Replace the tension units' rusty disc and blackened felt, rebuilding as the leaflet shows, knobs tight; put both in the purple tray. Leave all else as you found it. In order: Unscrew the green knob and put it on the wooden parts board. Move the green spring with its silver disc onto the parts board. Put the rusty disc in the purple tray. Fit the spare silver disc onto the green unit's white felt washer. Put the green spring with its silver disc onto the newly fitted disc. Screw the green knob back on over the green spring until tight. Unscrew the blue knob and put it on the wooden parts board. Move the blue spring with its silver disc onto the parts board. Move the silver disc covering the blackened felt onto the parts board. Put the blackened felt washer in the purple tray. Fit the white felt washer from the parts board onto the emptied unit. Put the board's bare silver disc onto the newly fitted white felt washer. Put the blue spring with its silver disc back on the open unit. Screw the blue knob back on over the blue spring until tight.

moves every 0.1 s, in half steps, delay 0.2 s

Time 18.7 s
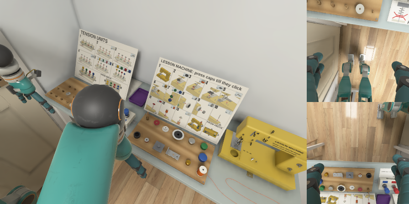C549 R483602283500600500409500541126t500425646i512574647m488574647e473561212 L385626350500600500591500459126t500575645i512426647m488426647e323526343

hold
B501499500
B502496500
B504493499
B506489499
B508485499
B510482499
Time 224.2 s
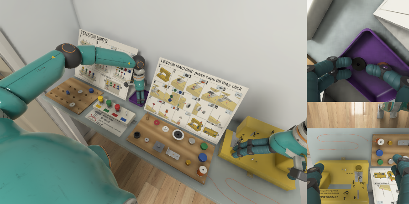C549 R586602284500600500411500545126t500425646i512574647m488574647e572561213 L491662393504598479484521596025t500523630i512481631m488481631e423581376

Lt500499500
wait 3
L500484500t500505500i500495500m500495500
L498466499
L492444487503498500500e479452505
L484434471e469436505
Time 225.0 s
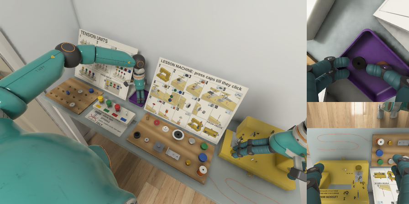C549 R586602284500600500411500545126t500425646i512574647m488574647e572561213 L491660393504598479484521596030t500524630i512477631m488477631e423581376

L477434461504500501500e459434502
L466444455e452444502
L445464463503500502500e436456503
L423480474503500502500
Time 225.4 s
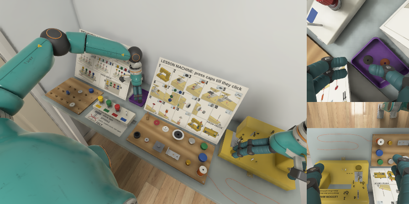C549 R586602284500600500411500545126t500425646i512574647m488574647e572561213 L487647386504598483483518597036t500527630i512474631m488474631e417569377

L404492482503500502500
L395496488504500501500
L390500492504500501500
L391500493503500502500
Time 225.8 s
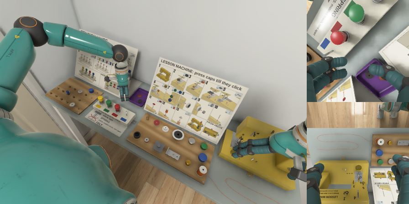C549 R586602284500600500411500545126t500425646i512574647m488574647e572561213 L469643381503599486483514597036t500527630i512474631m488474631e400560377

L393502494503500502500
L392502496503500502500
L391504498503500502500
L391506498506500502500e407498458
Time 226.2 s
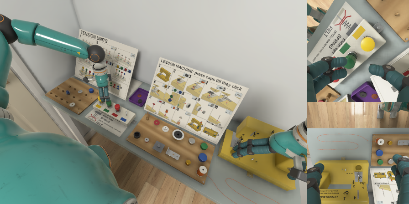C549 R586602284500600500411500545126t500425646i512574647m488574647e572561213 L445643380503599490483510598036t500527630i512474631m488474631e377558374

L394510497e409500452
L394516497504500501500
L394524497503500502500
L400532499505502504500
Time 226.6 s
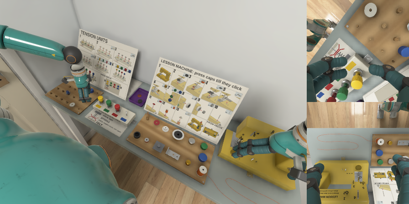C549 R586602284500600500411500545126t500425646i512574647m488574647e572561213 L422644380502600494483507598036t500527630i512474631m488474631e356558365

L417542499505502504500
L435550498506500502500
L461548499
L483542500504500501500
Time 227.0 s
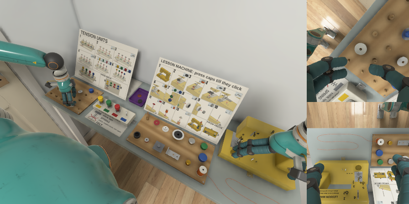C549 R586602284500600500411500545126t500425646i512574647m488574647e572561213 L402652380501600497483503599036t500527630i512474631m488474631e340561354

L494532501
L498522499
L500510500
hold
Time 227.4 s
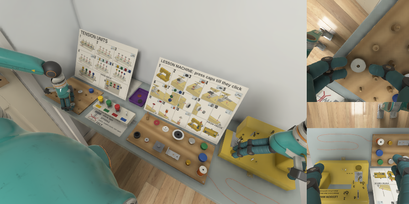C549 R586602284500600500411500545126t500425646i512574647m488574647e572561213 L398660380501600500483500599036t500527630i512474631m488474631e339563353

hold
L502500501t500494500i500505500m500504500
L502498504m500505500
Lt500495500i500505500m500505500
Lt500497500i500505500m500505500
